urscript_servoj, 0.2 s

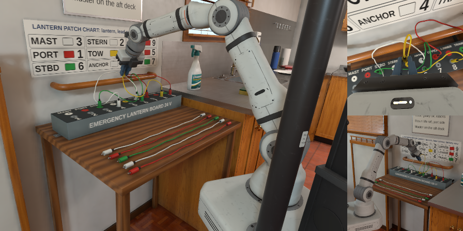R joints -31 29 76 -12 39 20, 696 349 212, 58 19 -79, 31 -95 -1, 13. Torso joints 382. Base. Camera -376 521 392, 87 -35 -33, -35 -93 6
servoj([-0.5423, 0.4981, 1.3291, -0.2158, 0.6779, 0.3536])
rq_move(224)
set_torso([0.382])
set_base([0.000, 0.000, 0.0000])

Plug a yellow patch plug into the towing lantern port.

servoj([-0.5343, 0.5122, 1.4647, -0.2797, 0.4998, 0.4009])
rq_move(240)
set_base([0.000, 0.000, -0.0002])
